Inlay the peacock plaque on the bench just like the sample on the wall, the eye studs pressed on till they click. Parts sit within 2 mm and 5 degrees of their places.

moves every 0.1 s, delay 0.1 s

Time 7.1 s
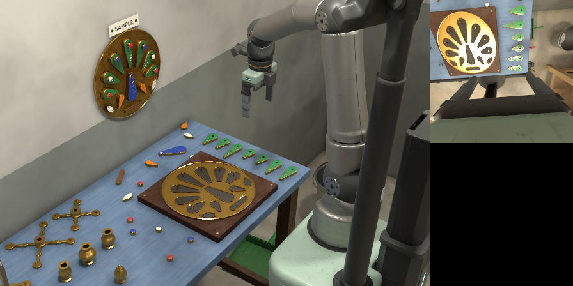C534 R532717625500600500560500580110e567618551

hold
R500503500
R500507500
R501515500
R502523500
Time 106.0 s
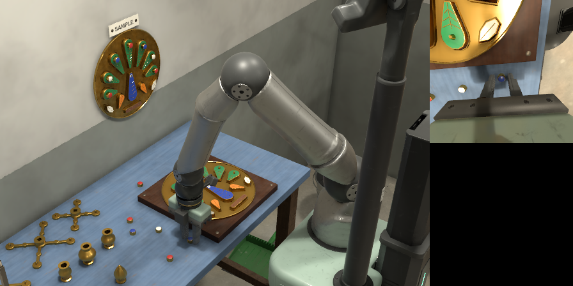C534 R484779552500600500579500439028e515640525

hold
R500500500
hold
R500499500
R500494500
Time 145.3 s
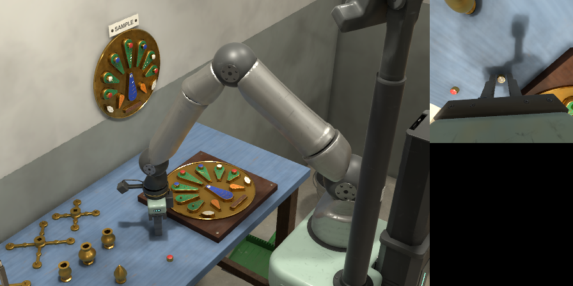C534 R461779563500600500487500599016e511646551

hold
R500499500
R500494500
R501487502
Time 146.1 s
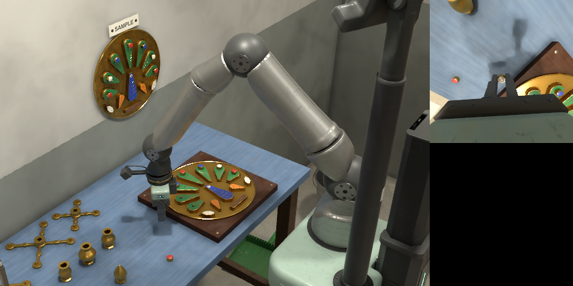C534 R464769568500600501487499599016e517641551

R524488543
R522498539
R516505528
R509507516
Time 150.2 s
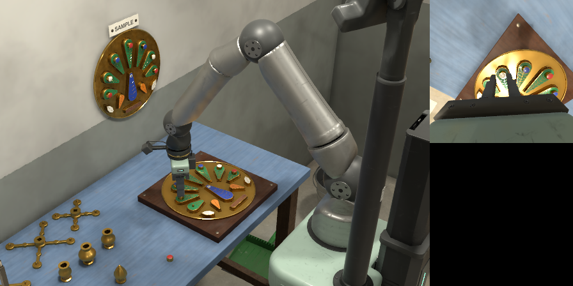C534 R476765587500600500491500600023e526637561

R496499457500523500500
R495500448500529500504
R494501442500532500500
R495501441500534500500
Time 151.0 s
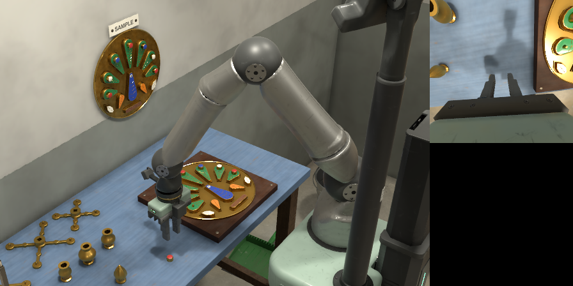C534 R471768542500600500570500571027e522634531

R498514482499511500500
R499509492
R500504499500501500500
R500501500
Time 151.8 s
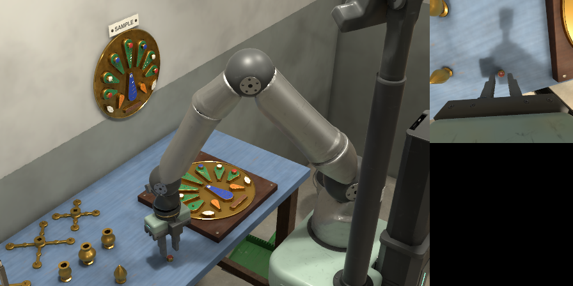C534 R471773535500600500580500561027e518638524

R499512501
R500512500
R500509500
R500506500
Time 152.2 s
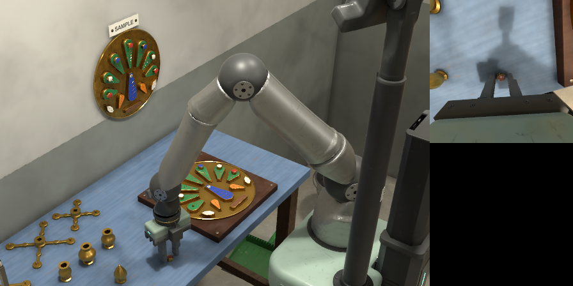C534 R471778535500600500580500561027e514641525

hold
R500501500500500500473
R500501500
hold
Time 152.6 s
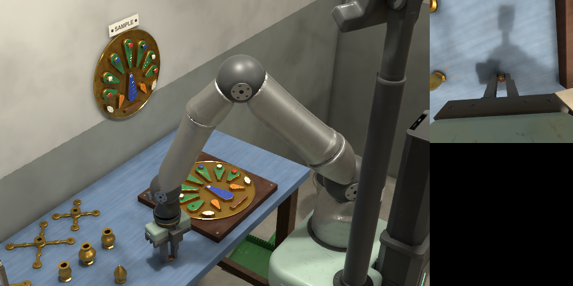C534 R471779535500600500580500561016e513642525

hold
R500499500
R500494500
R500487502
R503479510
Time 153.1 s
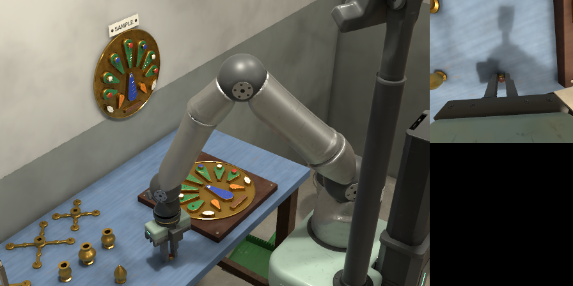C534 R471778535500600500580500561016e514641525

R507473521
R512473536
R516478549
R518487557
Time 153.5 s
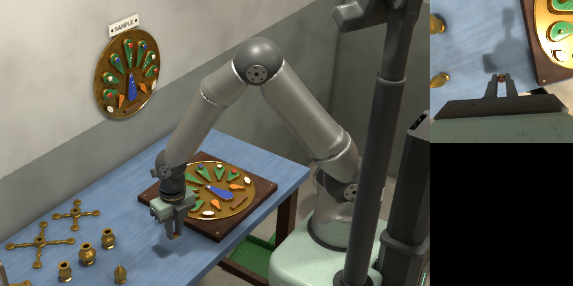C534 R474767547500600500579500561016e522634530

R519496559
R517500555500500500500
R515502547
R511505532
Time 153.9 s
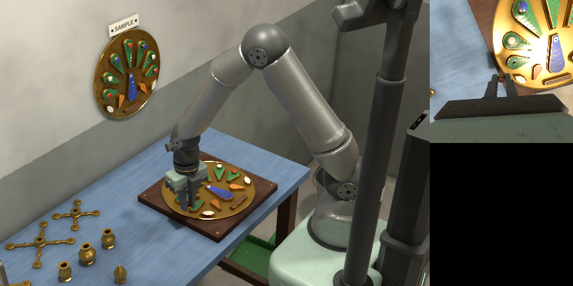C534 R482765572500600500579500561016e527632543

R506508518
R502508508
R500506502
R500503500
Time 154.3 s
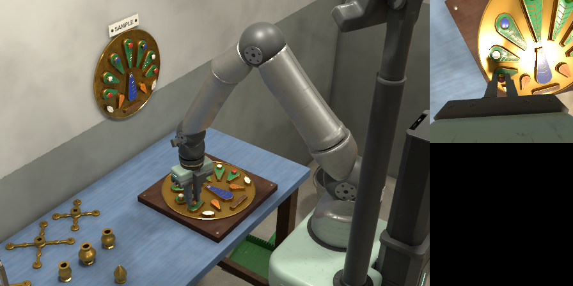C534 R485768579500600500579500561016e526634549

hold
hold
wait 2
R500502500
R500503500
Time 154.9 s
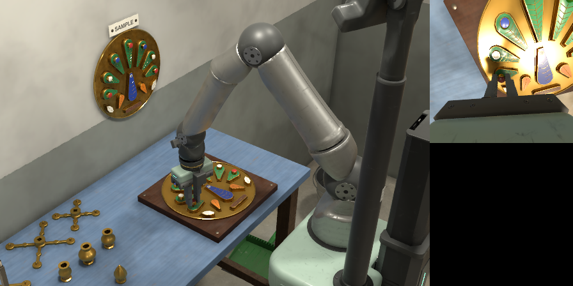C534 R485768579500600500579500561016e525634549

R500504500
R500505500
R500505500
R500503500
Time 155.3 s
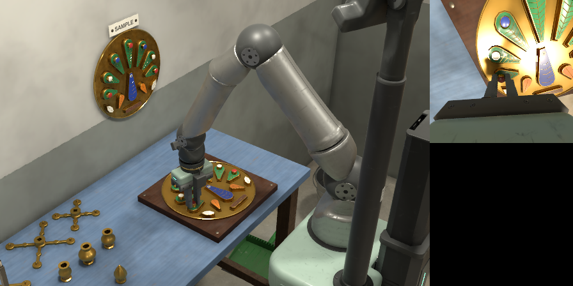C534 R485770579500600500579500561016e524635550

hold
hold
R500505500
R500508500
R500510500
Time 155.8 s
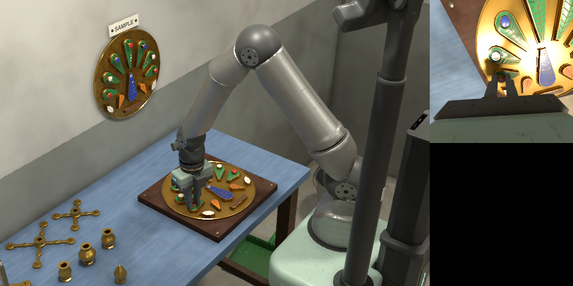C534 R485771579500600500580500561016e523635550

R500511500
hold
hold
R500506500
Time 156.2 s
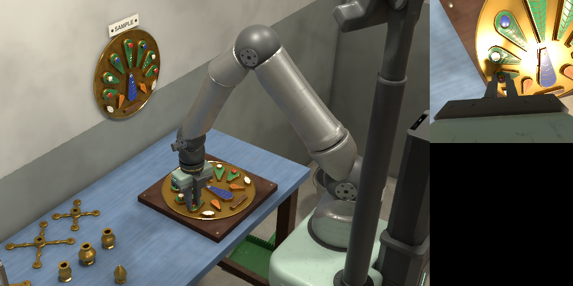C534 R485771579500600500580500560016e523636551

R501501500500500499510
R501500500500500500507
hold
hold
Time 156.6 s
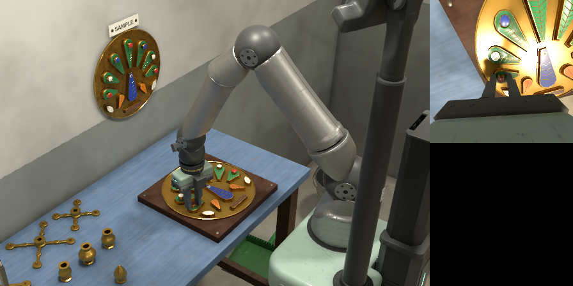C534 R485771579500600500580500561023e523636551

hold
hold
R499492500
R499484500
R495476499
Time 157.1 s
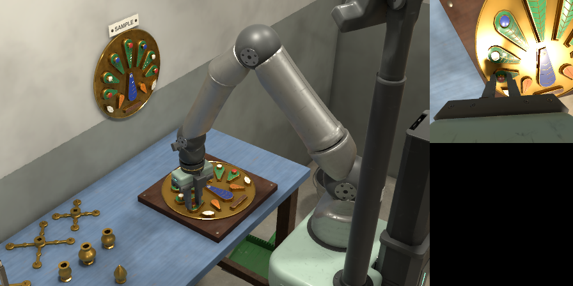C534 R485770579500600500580500561023e524635550

R488472500500500500508
R475474500
R462478499500500499540
R453480498500500499540
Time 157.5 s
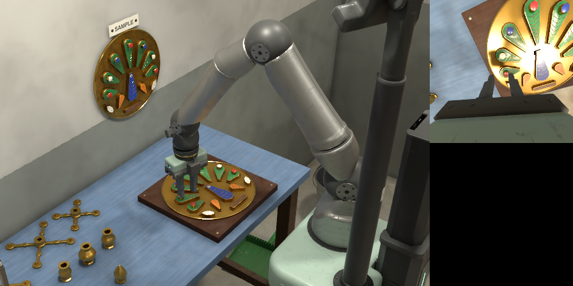C534 R479758579500600500580500561031e528631546

R452480499500500500519
R459483499
R470486499
R483490499
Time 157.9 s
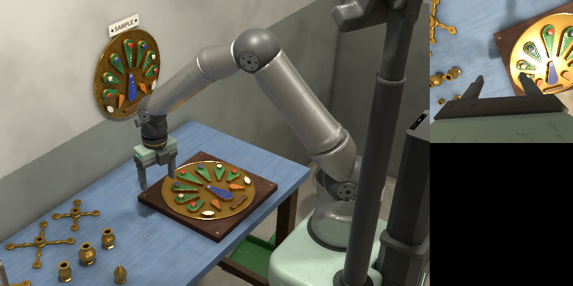C534 R459750579501600500580499561080e522636545

R494493500
hold
hold
hold
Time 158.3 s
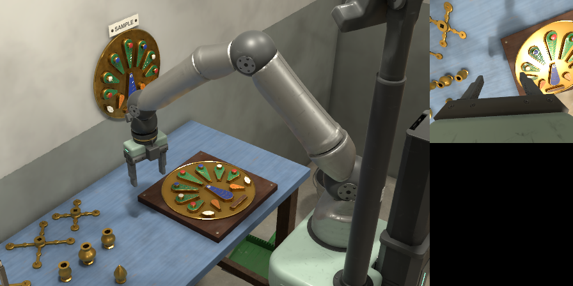C534 R455746578501600500580500561080e521636544

hold
hold
hold
hold
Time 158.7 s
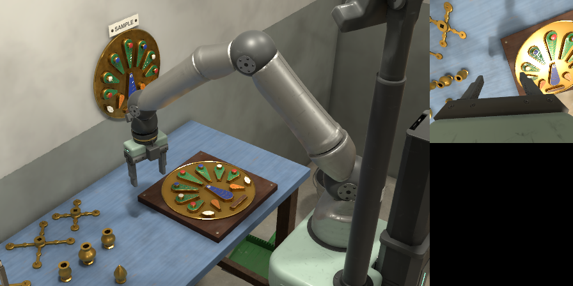C534 R455746579500600500580500561080e521636544

hold
hold
hold
hold
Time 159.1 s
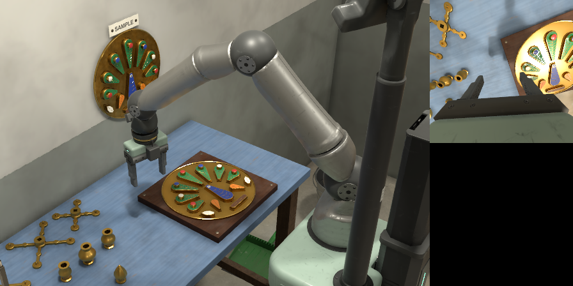C534 R455746579500600500580500561080e521636544

done
